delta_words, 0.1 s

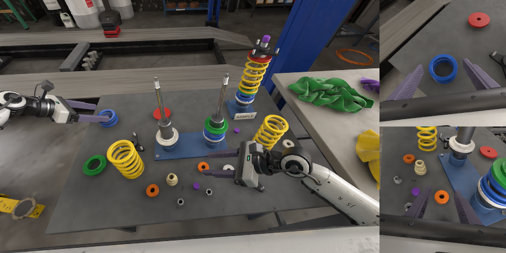R 68 509 229, -75 62 26, 33 0 95, 58. L -398 489 457, 47 71 53, 75 0 -66, 100. Base. Head -3 52. Camera 1282, 0 79 61, 100 0 0

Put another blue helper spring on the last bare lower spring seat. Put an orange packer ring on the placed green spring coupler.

R left 9 down 20 away 3 L right 4 down 18 away 6 tipaway 0 B500500500
